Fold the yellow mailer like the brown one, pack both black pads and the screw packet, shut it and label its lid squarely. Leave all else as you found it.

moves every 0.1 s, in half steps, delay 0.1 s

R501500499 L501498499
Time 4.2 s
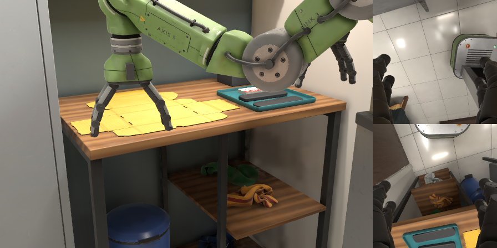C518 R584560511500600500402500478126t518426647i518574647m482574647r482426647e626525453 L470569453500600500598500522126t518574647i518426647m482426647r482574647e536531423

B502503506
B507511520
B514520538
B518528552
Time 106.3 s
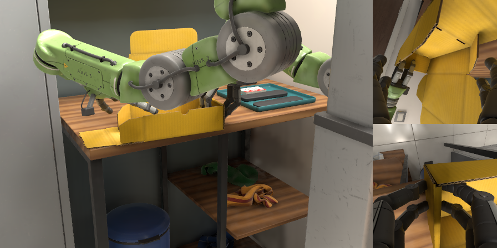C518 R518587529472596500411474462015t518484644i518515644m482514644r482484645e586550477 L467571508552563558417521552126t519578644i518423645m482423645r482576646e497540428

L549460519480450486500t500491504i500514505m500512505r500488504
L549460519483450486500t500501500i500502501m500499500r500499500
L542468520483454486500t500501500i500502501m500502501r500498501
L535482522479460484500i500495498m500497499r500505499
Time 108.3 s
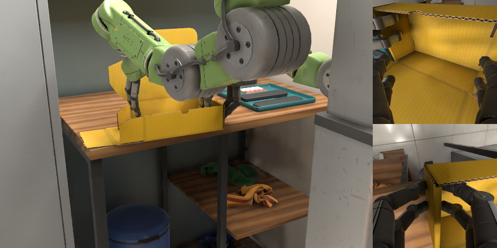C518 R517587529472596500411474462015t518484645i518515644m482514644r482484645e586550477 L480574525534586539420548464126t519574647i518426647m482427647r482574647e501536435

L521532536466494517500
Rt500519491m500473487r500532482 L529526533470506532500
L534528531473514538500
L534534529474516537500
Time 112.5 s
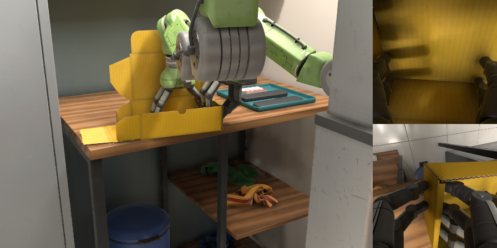C518 R517584529462592495414462466017t519481646i518514645m482512645r482480646e589550477 L493591537503600508405505469126t519574647i518426647m482426646r482574647e506535457

R507478501483502531500i500496501m500497501
R508480503486498531500i500495500m500495500
R511482503487498530500i500494500m500495500 Lt498499500
R511484503488500528500i500494500m500494500
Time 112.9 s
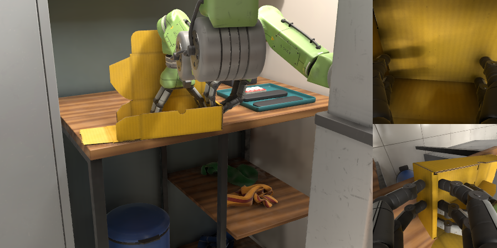C518 R518578529442580484425440472015t519479647i518510647m482509647r482479647e593551476 L493591537503600508405505469126t519574647i518426647m482425646r482574647e506535457

R507492501493500518500t500502500i500498499m500498499r500502500
R504498501t500511496i500486492m500486492r500516494 Li500493497m500501500
R501502501499500501500t500520491i500474483m500475484r500528487
R501502501t500517493i500476486m500478487r500524489 Lt499499501
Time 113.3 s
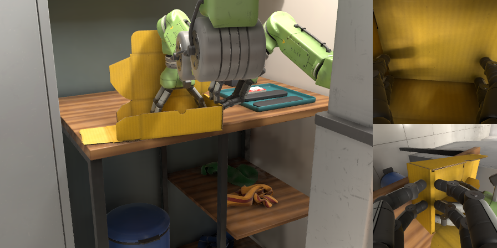C518 R519576529433572481432431475001t519486644i518503644m482502644r482485645e595552475 L493591537503600508405505469126t518574646i518425647m482426646r482574647e506535457

R503504500t500510496i500480489
R503504500501498499500t500509496i500478487m500479487r500522490
R501508501503498494500t500509496i500477486m500477486r500522490
R501512501504500490500t500510495i500475484m500476484r500523488 Lt500498500
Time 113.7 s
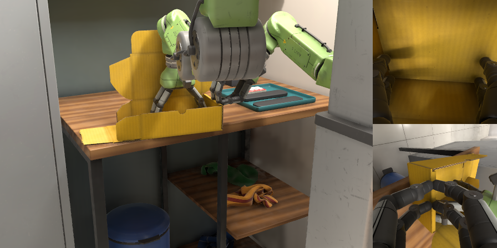C518 R520576529433572481432431475000t519492642i518503645m482502645r482488644e594552475 L493591537503600509405505469126t518574647i518426647m482426646r482574647e506535457

R501516501506500486500t500510495i500474484m500475483r500524488 Li500493496
R501520501506500483500t500511495i500473483m500474482r500524487 Lt500498501
R500524500507500476500t500511494i500472482m500472481r500525486 L503510500
R500526500510500468500t500511494i500471481m500471480r500525486 Li500493497
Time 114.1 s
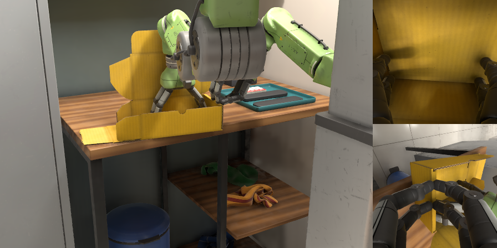C518 R520577529440578484426438474000t519494642i518504645m482503645r482490643e593550477 L493591537502600509405505469126t518575646i518426646m482426646r482574647e506535457

R500528500512500469500t500511493i500469479m500470478r500526485 Li500493497
R503532500509502475500t500511494 Lt501497501
R504534501506500483500t500508496i500473484m500474483r500521489
Rt500504499i500479489m500480488r500515493
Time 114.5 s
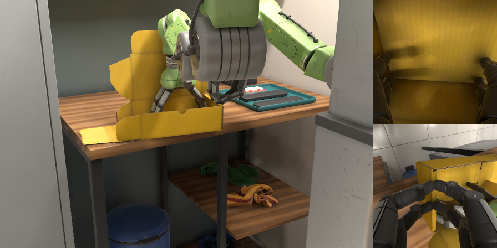C518 R519577529454588489417453471000t519494641i518504644m482503645r482490643e589548478 L493591537502600509405505469126t518575646i518426646m482426646r482574647e506535457

R507534501501500493500t500500501i500485493m500486492r500509496
Rt500495502i500491497m500492496r500503499
Rt500493503i500495499m500495498r500499501
R504534501i500494499 L500508500
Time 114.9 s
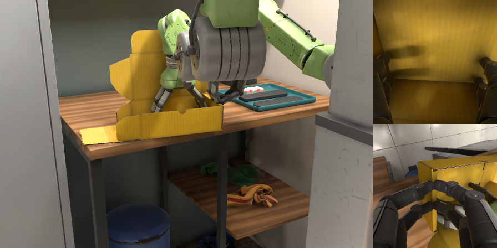C518 R519577529455589489416454471000t519491643i518505644m482504645r482491643e589548478 L493591537502600509405505470126t518575646i518426646m482426646r482574647e506535457

L492494497i500493498
R504532501 L483474494t501497502
R503522500503500492500 L475438494t501499501i500496499
R503512500504502487500i500494499m500495498 L466414491t500501499i500503501
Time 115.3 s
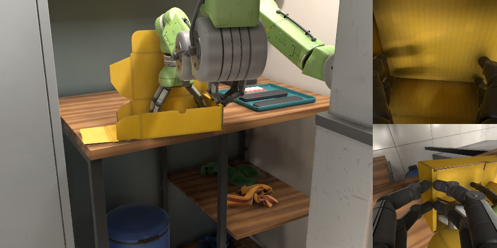C518 R519577529456589489416455470003t519487645i518505644m482504645r482489644e589547478 L490585536504599510405507470126t519572648i518419644m482426646r482574647e504532456

R500502500504502487500t500498500i500500501m500501499r500497500 L461412488499500499500t500502499i500506502
R499492499504500487500t500493501i500511502m500512501r500491501 L458422485i500506502
R497488497507500485500t500490502i500519502m500519502r500488502 L473452490
R494486494509500480500m500517502r500490502 L492482494
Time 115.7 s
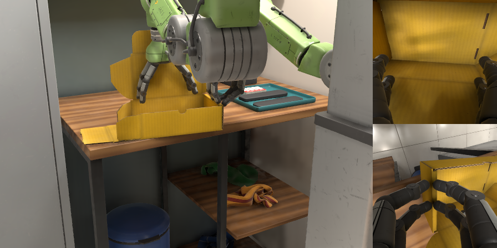C518 R519576530464593491412463470012t519482646i518510646m482510645r482484645e587545479 L482570534504599509405507469126t519574647i518425646m482426646r482574647e501525456

R493488493509500477500
R494490494509502477500
R494496497512502477500m500502500
R494502500514502475500i500501500
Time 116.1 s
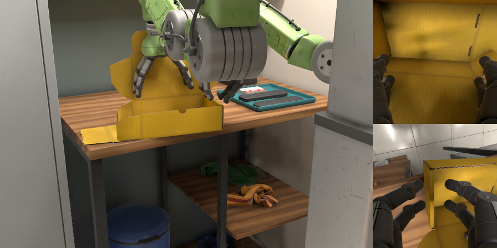C518 R518574529479598497407480469031t519476647i518523646m482523647r482476647e581541480 L482569534504600509405507469126t519574647i518426646m482426646r482574647e501524456

R494506500516502476500
R494508500516502479500
R499506499510500487500
hold
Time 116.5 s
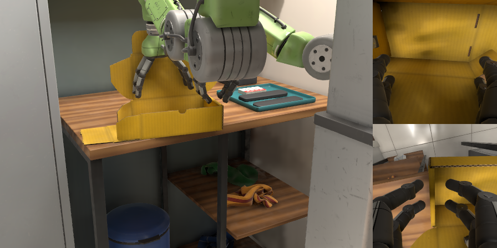C518 R517575530496600508405499469032t519476647i518524646m482524647r482476647e577540480 L482569534504600509405507469126t519574647i518426646m482426646r482574647e501524456

R501498499500500500500
hold
hold
hold
